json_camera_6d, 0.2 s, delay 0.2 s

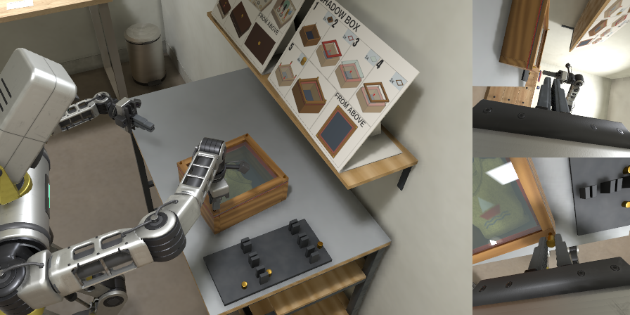R -62 128 1269, -1 70 72, 40 66 -64, 15. L -283 -100 1460, 83 42 -36, 3 -68 -73, 4. Base. Camera 1945, 0 -70 -72
{"right": {"position": [-0.062, 0.128, 1.269], "rotation": [0.914, -0.287, 0.286, 0.405, 0.658, -0.635], "gripper": 0.015}, "left": {"position": [-0.283, -0.100, 1.460], "rotation": [0.551, -0.597, 0.583, 0.034, -0.683, -0.730], "gripper": 0.004}, "base": [0.000, 0.000, 0.000]}

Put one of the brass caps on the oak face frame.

{"right": {"position": [-0.062, 0.131, 1.275], "rotation": [0.915, -0.288, 0.284, 0.405, 0.658, -0.635], "gripper": 0.000}, "left": {"position": [-0.283, -0.100, 1.460], "rotation": [0.552, -0.597, 0.583, 0.033, -0.683, -0.730], "gripper": 0.007}, "base": [0.000, 0.000, 0.000]}
